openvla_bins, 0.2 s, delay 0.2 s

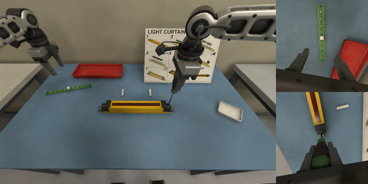R 151 -29 414, 0 66 75, 0 -75 66, 29. L -401 -118 528, 0 66 75, 0 -75 66, 63. Base. Head -2 49. Camera 470, 0 -66 -75

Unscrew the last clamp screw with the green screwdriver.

129 131 131 128 128 128 45 128 128 128 128 128 128 147 128 128 128 128 128
